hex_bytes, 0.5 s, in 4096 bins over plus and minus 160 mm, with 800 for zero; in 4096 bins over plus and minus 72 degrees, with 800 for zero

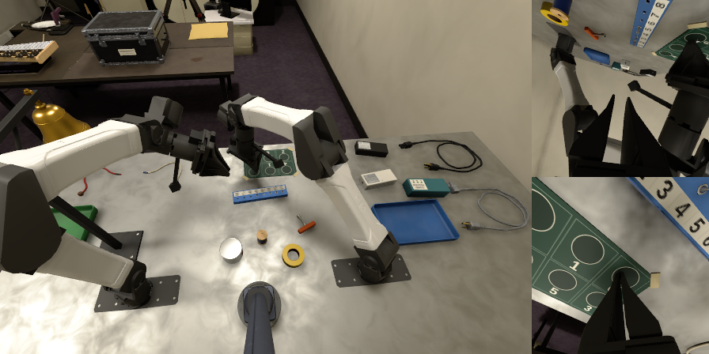R -34 622 507, -6 100 6, -51 3 -86, 4. L -109 487 388, 90 43 3, -8 11 99, 16. Camera 1437, 0 80 60, 100 0 0

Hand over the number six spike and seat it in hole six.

7F282A6757F577B7D5F59800800800800800800CA0
